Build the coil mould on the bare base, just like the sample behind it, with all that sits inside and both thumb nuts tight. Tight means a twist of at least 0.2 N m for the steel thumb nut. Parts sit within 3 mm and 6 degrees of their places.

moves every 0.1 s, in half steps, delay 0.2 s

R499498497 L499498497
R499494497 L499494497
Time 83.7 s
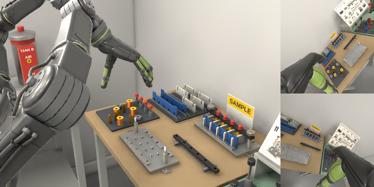C525 R484591451500600500598500518096t515488623i521606624m504606625r487607622l472604602e459562372 L447587531500600500402500481096t515512623i521394624m504394625r487393622l472396602e359576538

R499484497e499486502 L499484497e500488500
R499472497e501470503 L499470497e499474502
R499460497e501460503 L499458497e499462502
R499450497e498456503 L499450497e501456498
R499448497e497456505 L499446497e502454497
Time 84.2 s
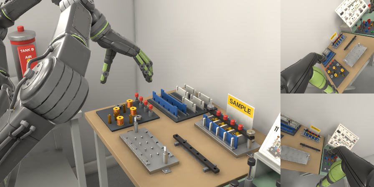C525 R484587451500600500598500518096t515488623i521606624m504606625r487607622l472604602e459559372 L446583531500600500402500481096t515512623i521394624m504394625r487393622l472396602e359573538

R499454497e498458503 L499454497e501458498
R499458497e499460502 L499458497e500462500
R498458499e499460502 L499458497e501462503
R498460499e501460503 L499458497e501462503
R499460497e502460501 L499460497e499462502
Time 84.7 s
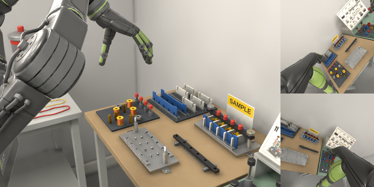C525 R484573451500600500598501518096t515488623i521606624m504606625r487607622l472604602e459547373 L447569531500600500402500481096t515512623i521394624m504394625r487393622l472396602e359560537

R499458497e500458500 L499458497e499460502
R498456496e499458502 L499454497e500460500
R498458496e499460502 L498458496e499462502
R498460496e501460503 L498460496e499464502
R498466496e502462501 L498464496e500466504
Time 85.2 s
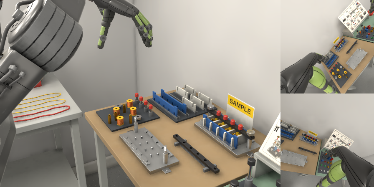C525 R484562451500600500598501518096t515488623i521606624m504606625r487607622l472604602e459536373 L447558531500600500402500481096t515512623i521394624m504394625r487393622l472396602e359549537

R499476497e504470500 L499476497e499476506
L499488497
hold
hold
hold
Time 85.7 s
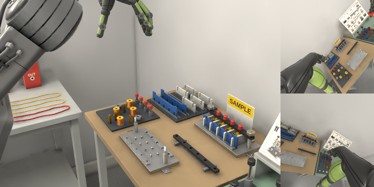C525 R484556452500600500598501518096t515488623i521606624m504606625r487607622l472604602e460528372 L447552531500600500402500481096t515512623i521394624m504394625r487393622l472396602e359541538

hold
R498496496
B505506499
B513516496
B522526493
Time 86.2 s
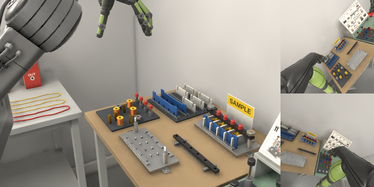C525 R484556451500600500598500518096t515488623i521606624m504606625r487607622l472604602e459528372 L447552531500600500402500481096t515512623i521394624m504394625r487393622l472396602e359541538

B530534491
L510506515 B536541489
B539544488
B539545488
B537542489
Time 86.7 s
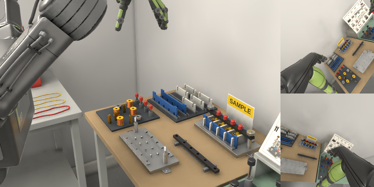C525 R497556468500600500599500515096t515488623i521606624m504606625r487607622l472604602e468528388 L462552549500600500401500484096t515512623i521394624m504394625r487393622l472396602e372541556

B532537491
B526530493
B518520494
B508510497
hold
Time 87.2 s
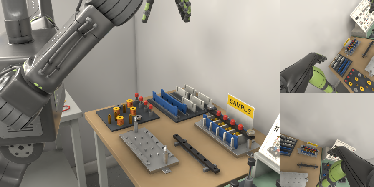C525 R512556487499600499599501511096t515488623i521606624m504606625r487607622l472604602e482528408 L480552568500600500401500487096t515512623i521394624m504394625r487393622l472396602e392541581

hold
hold
hold
hold
hold
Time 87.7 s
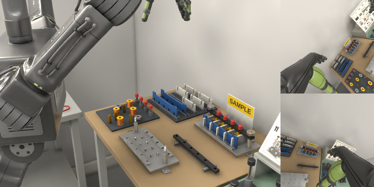C525 R512555487500600500599500511096t515488623i521606624m504606625r487607622l472604602e483528410 L481551569500600501401501488096t515512623i521394624m504394625r487393622l472396602e394541583

hold
hold
hold
R496498495
hold
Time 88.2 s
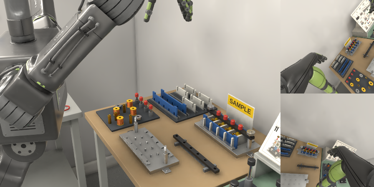C525 R513556488500600500599501511096t515488623i521606624m504606625r487607622l472604602e483528411 L482552570500600500401500488096t515512623i521394624m504394625r487393622l472396602e394541584

Li501500500r500513502l500503502
L500500500i502500500m501500500r501546492l502524507
Li502500500m502500500r502561468l506556494
Lr502548450l507560465
Lr502520459l504536454
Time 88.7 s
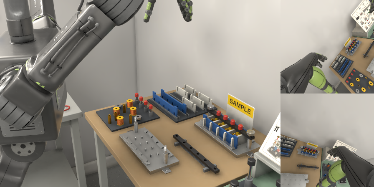C525 R513556489499600500599501511096t515488623i521606624m504606625r487607622l472604602e483528411 L482552570500600500401500488096t515512623i523395624m505394625r488427619l473412609e394541584

Ll501508468
Ll500499486
R499498497 Lt500498501i500503501m500502500r500500494
R502498473 L493526496500506500500t500488501i500515501m500512500l501500497
R505498440 L485566491500516500500t500489501
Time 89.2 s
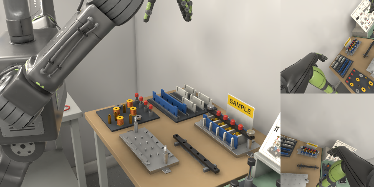C525 R513556488500600500599500511096t515488623i521606624m504606625r487607622l472604602e483528411 L482552570500600500401500488096t515512623i523395624m506394625r490460571l478461562e394541584

R505496429 L481578489500520500500t500487500i501511500m500512500
R504496435 L483570490500518500500t500488500i501510500m500512500
R504498442 L483564493500516500500t500487500i500511500m500512500
R505498449 L489556491502516501500t500486500i500511500m500512500e511574521
R505498456 L492548490502514501500t500499500i500501500m501504500e468512495
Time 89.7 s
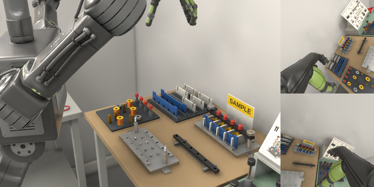C525 R515556474500600500599500511096t515488623i521606624m504606625r487607622l472604602e484529399 L479569568500600500400500502065t515494624i524415626m506413625r490460566l479461560e395560592

R501498459 L489542491500510500500t500490499i500504499m500505499r500499499l500500499e443484482
R499498458 L486542492500510500500t500498500i500504500m500505500r500499500l500499500e446486482
R500498461 L488542493500510500500t500496500l500500501e458492484
R506496447 L488560493500514500500t500492499i500505499m500504499r500500499l500500499e456496483
R511498427 L485586491500522500500t499500500i500501500m500501500r500501500l500501500e449500479
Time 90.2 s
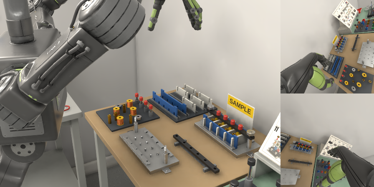C525 R516556462500600500599500511096t515488623i521606624m504606625r487607622l472604602e483532388 L476583566500600500401500514043t515482624i524424625m506424625r490460566l479461559e388567592

R510498413 L480600486500526500500t500501500
R507498409 L479602485500524500500r500500501l500500501
R508498412 L479602485500524500500e474492485
R508498416 L479604488500526500500
R507498425 L481604489500526500500
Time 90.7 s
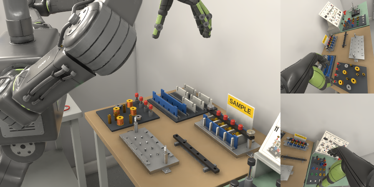C525 R518556444499600500599501511096t515488623i521606624m504606625r487607622l472604602e480538372 L472606564500600500405500533041t515481624i524425625m506425625r490460566l478461560e377566587

R508500432 L481602489501526498500
R505500440e476516462 L481602489501526498500
R505498449 L481600489500524500500
R502496466 L481594489500522500500
R499498486 L486584492500518500500
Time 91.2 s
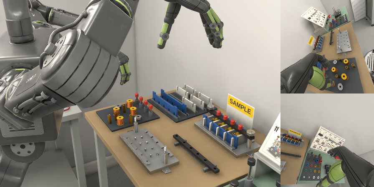C525 R521556423499600500599501511096t515488623i521606624m504606625r487607622l472604602e474544359 L467638561500600500418500557041t515481624i524425626m506425625r490460566l478461560e377567587

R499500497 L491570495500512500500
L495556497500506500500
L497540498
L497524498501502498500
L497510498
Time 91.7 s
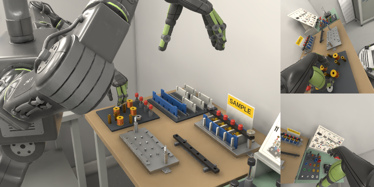C525 R521556421499600500599501511096t515488623i521606624m504606625r487607622l472604602e472546356 L464659559500600500426500567041t515481624i524425626m506425625r490460566l478461560e385571592

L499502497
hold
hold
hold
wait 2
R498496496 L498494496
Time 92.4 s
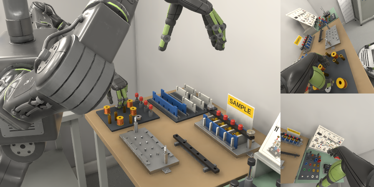C525 R521556421499600500599501511096t515488623i521606624m504606625r487607622l472604602e472546356 L464661559500600500426500568041t515481624i524425626m506425625r490460566l478461560e386572593

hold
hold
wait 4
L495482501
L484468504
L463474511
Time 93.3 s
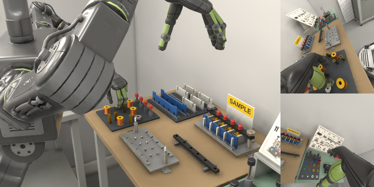C525 R521556420499600500599501511096t515488623i521606624m504606625r487607622l472604602e472546356 L464661559500600500426500568041t515481624i524425626m506425625r490460566l478461560e386572592

L449488516502502501500
L455508513
L472524509
L487524506
L497518501
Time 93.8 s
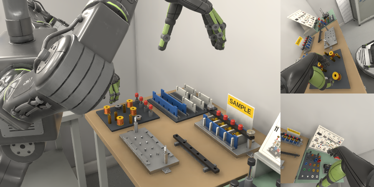C525 R521556420499600500599501511096t515488623i521606624m504606625r487607622l472604602e472546356 L455657562500600501427500568041t515481624i524425626m506425625r490460566l478461560e376568587

hold
L498502499
L498498499
hold
hold
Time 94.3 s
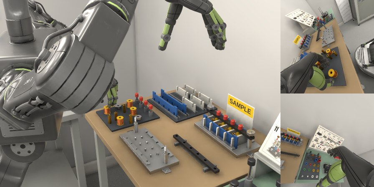C525 R521556421499600500599501511096t515488623i521606624m504606625r487607622l472604602e472546356 L453661563500600501427499568041t515481624i524425626m506425625r490460566l478461560e377569588

hold
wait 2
L498506499
L498516499
L499520497
L499520497
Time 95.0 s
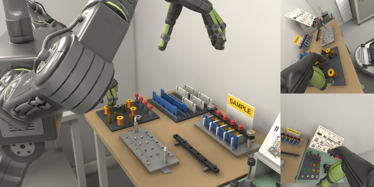C525 R521556420499600500599501511096t515488623i521606624m504606625r487607622l472604602e472546356 L453663563500600501427499568041t515481624i524425626m506425625r490460566l478461560e377569588

L498516499
L498510499
hold
hold
Lt500495500i500506500m500505500
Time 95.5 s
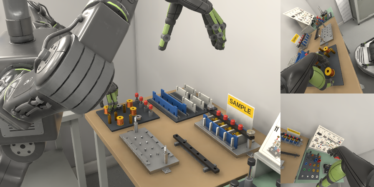C525 R521556420499600500599501511096t515488623i521606624m504606625r487607622l472604602e472546356 L453667563500600501427499568041t515481624i524425626m506425625r490460566l478461560e380571590

hold
Li500506500m500505500
L500500500t500497500i500506500m500505500
Lt500497500i500506500m500505500
L499498497t500497500i500506500m500505500
Lt500496500i500506500m500505500
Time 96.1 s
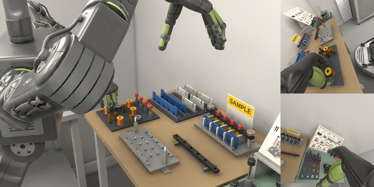C525 R521556420499600500599501511096t515488623i521606624m504606625r487607622l472604602e472546356 L453667563500600501427499568029t515476624i524433626m506431625r490460566l478461560e380571590

Lt500496500i500506500m500505500
Lt500501500i500501499m500502500
Lt500496499i499503499m500501499r500500499l501500499
Lt500492498i499503498m500502498r500500497l501500497
hold
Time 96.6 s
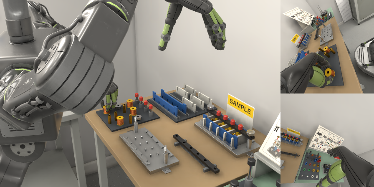C525 R521556420499600500599501511096t515488623i521606624m504606625r487607622l472604602e472546356 L453667563500600501427499568021t515475625i524439626m506437626r490460566l478461560e380571590

Lt501492499i499504499m500503499r500500497l501500497
Lr500500497l501500497
Lm500504499r500500497
Lr500500497l500500498
hold
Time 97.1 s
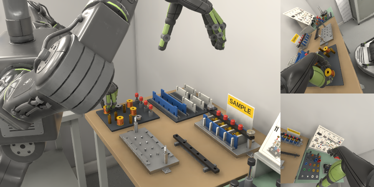C525 R521556420499600500599501511096t515488623i521606624m504606625r487607622l472604602e472546356 L453667563500600501427499568020t515473624i524440626m506437625r490460562l479461555e380571590

L498496499
L498478499t501493498r500499498l500499499
L501458494
R498498496 L513444478500510500500
L527440458500520500500r499499499l500499499
L540452440500526500500
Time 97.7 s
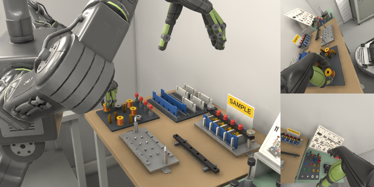C525 R521556421499600500599501511096t515488623i521606624m504606625r487607622l472604602e472546356 L453664563500600501427499568020t515473624i524440626m506437625r490460559l479460553e378569589

L546464430500530500500
L550472427500534500500
L551476426500536500500
L551480426500534500500
L550480423500534500500
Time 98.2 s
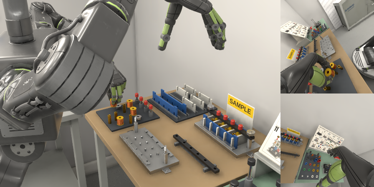C525 R521556420499600500599501511096t515488623i521606624m504606625r487607622l472604602e472546356 L464651547500600501447499585019t515473624i524440626m506437625r490459558l478459552e390573594

L549478425500534500500
L549480425500534500500
L548482426498534499500e618538486
L550486427498534499500e616534476
L546496430500532500500e614534465
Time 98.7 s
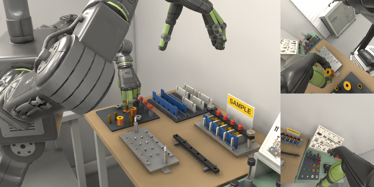C525 R521556420499600500599501511096t515488623i521606624m504606625r487607622l472604602e472546356 L479646526500600501477499597019t515473624i524440626m506437625r490459558l478459552e419589597

L539512437500528500500e598530460
L526534460499518497500
L510552483
L499554497500502500500
L496548500
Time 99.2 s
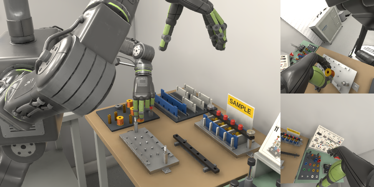C525 R521556420499600500599501511096t515488623i521606624m504606625r487607622l472604602e472546356 L491649509500600501504499600019t515473624i524440626m506437625r490459558l478459552e445597589

L497538501
L500526500
L500510500
hold
hold
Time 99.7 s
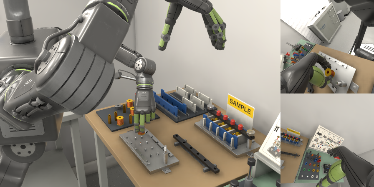C525 R521556420499600500599501511096t515488623i521606624m504606625r487607622l472604602e472546356 L491661509500600501505499600019t515473624i524440626m506437625r490459558l478459552e446602588

L497498501
hold
hold
hold
L497498501
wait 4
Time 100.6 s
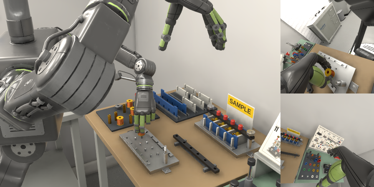C525 R521556420499600500599501511096t515488623i521606624m504606625r487607622l472604602e472546356 L491662509500600501505499600019t515473624i524440626m506437625r490459558l478459552e446602588

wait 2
L502502501499500502500
L504504500498500503500
L501506498
L498508499
L498508499
L498508499
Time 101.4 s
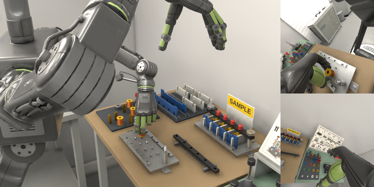C525 R521556420499600500599501511096t515488623i521606624m504606625r487607622l472604602e472546356 L492663509498600500505500600019t515473624i524440626m506437625r490459558l478459552e446603587

L498508499
L498508499
hold
hold
hold
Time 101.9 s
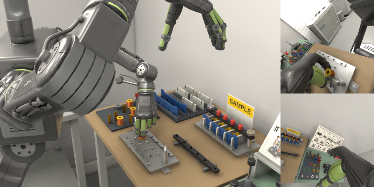C525 R521556420499600500599501511096t515488623i521606624m504606625r487607622l472604602e472546356 L492666509498600500505500600019t515473624i524440626m506437625r490459558l478459552e446604587

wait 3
Lt500496499i500502499m500502499r500499500
Lt500499500i500501500m500501500r500500499
Lt500502500i500498500m500498500r500501500
Lt500504500i500496500m500495500r500501500
Lt500508500i500487500m500490500r500500502l500500502
L497496501t500506500i500489500m500492500r500500502
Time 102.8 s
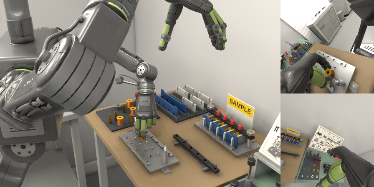C525 R521556420499600500599501511096t515488623i521606624m504606625r487607622l472604602e472546356 L492666509498600500505500600021t515474624i524439626m506437625r490459557l478459552e446604587

L497478501t500501500i500493500m500496500r500499504l501503503
L497458501i500499500r500500504l501502503
L497438501l501501503
L491430507500502500500t500502500i500498500m500498500r500500502e497468510
L474446529500510500500t500502500r500500502l500500502e474468520
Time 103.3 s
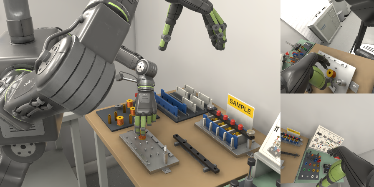C525 R521556420499600500599501511096t515488623i521606624m504606625r487607622l472604602e472546356 L492661509499600500505500600037t515480624i524427626m506428625r490459562l479461556e446603587

L458468552500518500500m500498500r500500502l500500502e455472525
L449488567500522500500r500500502
L444504571500524500500
L445514570501524498500r500501501
L447520566501524498500
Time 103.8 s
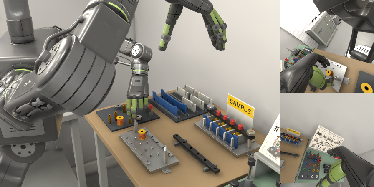C525 R521556420499600500599501511096t515488623i521606624m504606625r487607622l472604602e472546356 L484650519499600500517500599040t515481624i524425626m506425625r490459565l479461559e437595593

L455522557500520500500
L464526546502516501500
L474530531502512501500
L484530519
L493524508500502500500
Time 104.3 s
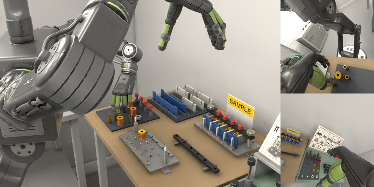C525 R521556420499600500599501511096t515488623i521606624m504606625r487607622l472604602e472546356 L471656536500600501536499593041t515481624i524425626m506425625r490460566l479461559e422591597

L497516501
L498506499
hold
hold
hold
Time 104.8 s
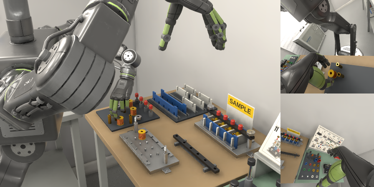C525 R521556420499600500599501511096t515488623i521606624m504606625r487607622l472604602e472546356 L469662539500600500539500592041t515481624i524425626m506425625r490460566l479461559e421592597

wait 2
L501506498
L503516499
L500520500
L498520499501500498500
L498516499
L498508499
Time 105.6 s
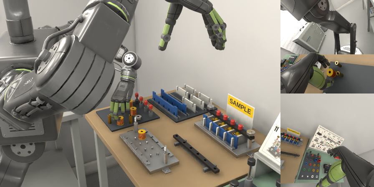C525 R521556420499600500599501511096t515488623i521606624m504606625r487607622l472604602e472546356 L469664539500600501539500592041t515481624i524425626m506425625r490460566l479461559e422593596

L498504499
hold
hold
Lt500495500i500506500m500505500
hold
